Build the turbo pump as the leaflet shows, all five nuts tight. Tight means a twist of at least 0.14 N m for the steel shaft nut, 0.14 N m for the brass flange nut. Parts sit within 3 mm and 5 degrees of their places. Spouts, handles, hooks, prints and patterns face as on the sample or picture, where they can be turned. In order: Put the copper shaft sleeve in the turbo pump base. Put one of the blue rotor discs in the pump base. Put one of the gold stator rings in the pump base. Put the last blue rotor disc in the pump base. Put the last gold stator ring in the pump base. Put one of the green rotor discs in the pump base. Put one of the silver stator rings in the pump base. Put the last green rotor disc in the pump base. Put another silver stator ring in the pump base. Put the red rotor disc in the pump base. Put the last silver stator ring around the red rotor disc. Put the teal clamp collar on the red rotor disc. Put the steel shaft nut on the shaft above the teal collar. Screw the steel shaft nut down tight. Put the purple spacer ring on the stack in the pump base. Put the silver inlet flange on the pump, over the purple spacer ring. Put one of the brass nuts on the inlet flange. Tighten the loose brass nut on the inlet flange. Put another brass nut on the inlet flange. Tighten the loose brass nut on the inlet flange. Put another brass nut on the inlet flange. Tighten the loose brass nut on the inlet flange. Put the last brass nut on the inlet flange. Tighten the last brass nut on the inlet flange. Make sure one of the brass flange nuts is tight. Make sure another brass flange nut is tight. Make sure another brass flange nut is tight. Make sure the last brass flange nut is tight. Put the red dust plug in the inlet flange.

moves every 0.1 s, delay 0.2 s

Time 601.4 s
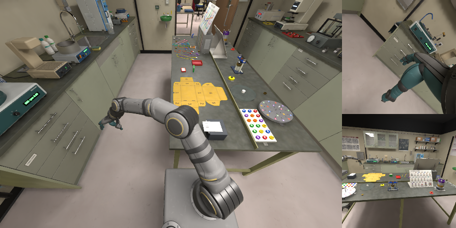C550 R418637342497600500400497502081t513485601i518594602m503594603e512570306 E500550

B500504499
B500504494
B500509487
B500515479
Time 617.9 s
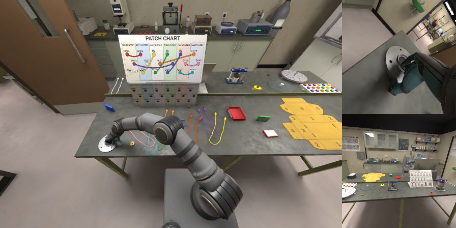C550 R413669335504600500400504501021t514516591i514562592m505537555e501585308 E500550

R525439505
R536439507
R543442508499499501500
R545444509
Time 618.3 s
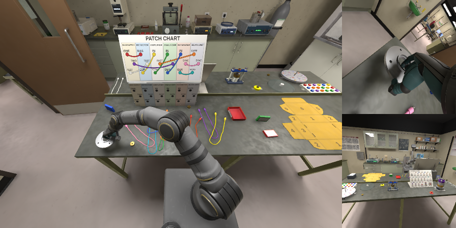C550 R416653335503600500400503501021t514516591i513561592m505537553e506575306 E500550

R546444509
R546444509500500501500
R546444509500500501500
R545446509
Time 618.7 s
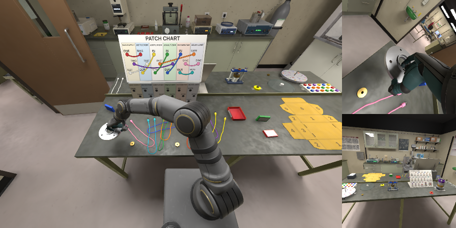C550 R430634338502600500400502501021t514516591i513561592m505537553e519562303 E500550

R539453507499500501500
R530463506
R519477503499499501500
hold
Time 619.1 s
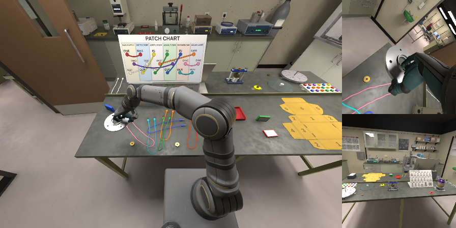C550 R444617341501600500400501501021t514516591i513561592m505537553e530554296 E500550

R504495501
hold
R501499501
hold
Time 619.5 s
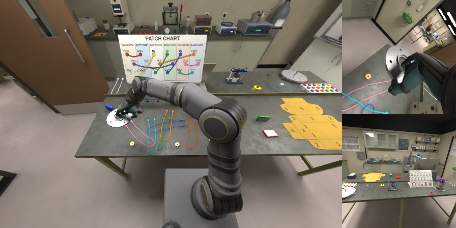C550 R448611341500600499400500500021t514516591i514561592m505537553e533552294 E500550

hold
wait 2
R501499501t501523491i505477486m500501499
hold
hold
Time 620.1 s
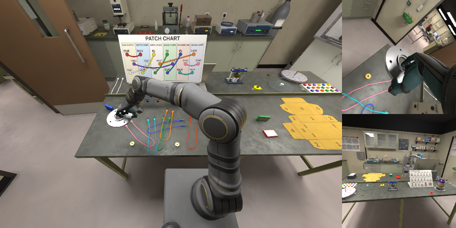C550 R448611342500600499400500500021t514516591i514561592m505537553e533552294 E500550

R501499500
hold
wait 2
B500497500
B500493500
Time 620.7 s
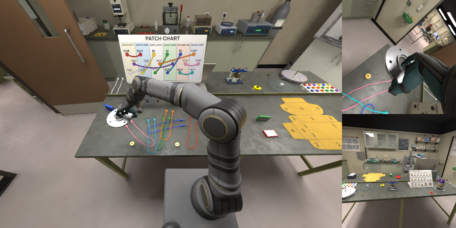C550 R448611342500600499400500500021t514516591i514562592m505538552e533552294 E500550

B500488500
B499484500
B499480500
B499477500
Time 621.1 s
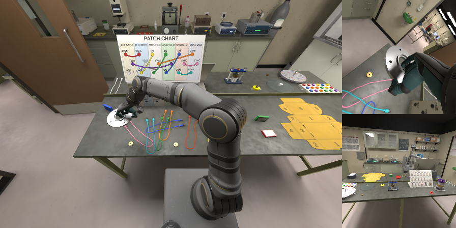C550 R449611342500600499400500500021t514516591i514562592m505538552e532552294 E500550

B500473501
B499469501
B499465501
B499461500
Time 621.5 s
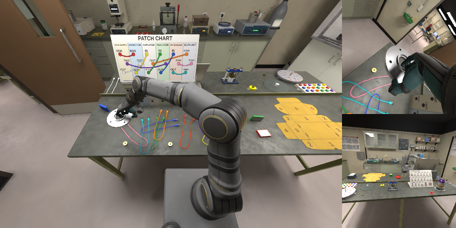C550 R449611342500600499400500500021t514516591i514562592m505538552e532552294 E500550

B499457500
B499454500
B499451501
B499448501
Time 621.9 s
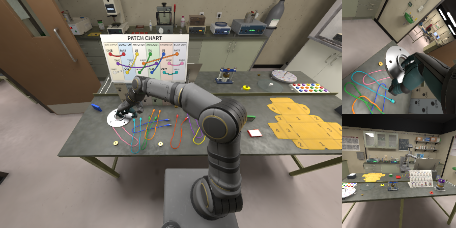C550 R449611342500600499400500500021t514516591i514562592m505538552e531552294 E500550

B498444501
B498441501
B498439501
B498436500
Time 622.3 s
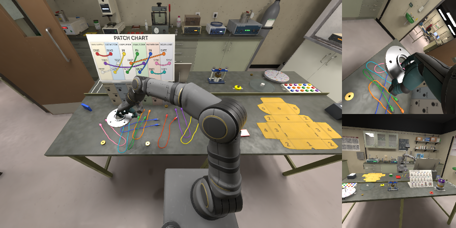C550 R449611342500600499400500500021t514516591i514562592m505538552e530552294 E500550

B498434500
B499431501
B499429501
B498427501
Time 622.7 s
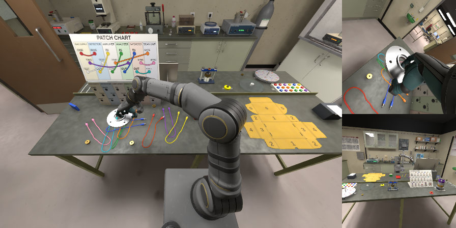C550 R448611342500600499400500500021t514516591i514562592m505538552e529552294 E500550

B497425501
B498423501
B498422501
B498421501
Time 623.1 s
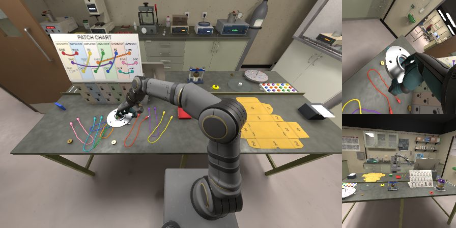C550 R448611342500600499400500500021t514516591i514562592m505538552e529552294 E500550

B498420501
B498419501
B498418501
B498417501
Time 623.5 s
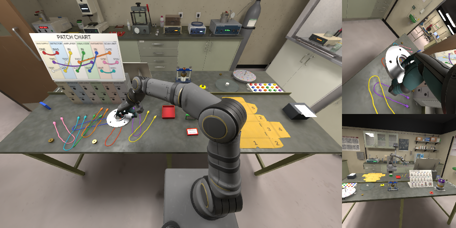C550 R448611342500600499400500500021t513516591i514562592m505538552e529552294 E500550

B498417501
B498417501
B498418501
B498418501
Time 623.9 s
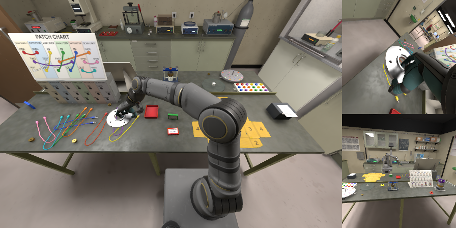C550 R448611342500600499400500500021t513516591i514562592m505538552e528552294 E500550

B497419501
B497419501
B498420501
B498421501
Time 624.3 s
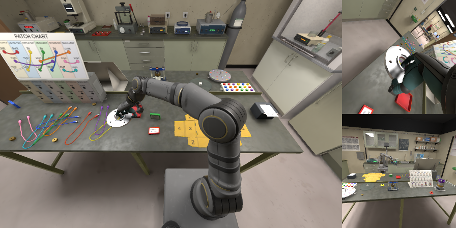C550 R448611342500600499400500500021t513516591i514562592m505538552e529552294 E500550

B498422501
B498424501
B498426501
B498428501
